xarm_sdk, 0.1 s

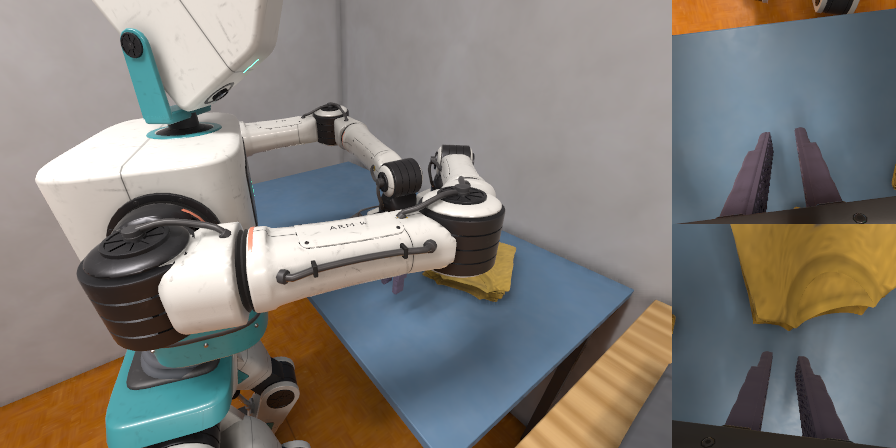R 545 12 102, 5 9 -99, 29 -96 -7, 26. L 408 -31 102, 5 9 -99, -29 96 7, 25. Base. Camera 154 -497 555, 23 84 -50, 96 -29 -4
right.set_servo_cartesian([544.9, 11.6, 101.6, -175.9, -4.0, 16.3])
right.set_gripper_position(173)
left.set_servo_cartesian([408.4, -30.8, 101.9, 175.9, 4.1, -163.7])
left.set_gripper_position(167)
base.move(0.0, 0.0, 0.0)

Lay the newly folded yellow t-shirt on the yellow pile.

right.set_servo_cartesian([544.8, 11.6, 101.7, -175.8, -4.1, 16.3])
left.set_servo_cartesian([408.2, -31.2, 101.9, 175.8, 4.1, -163.7])
base.move(0.0, 0.0, 4.9)
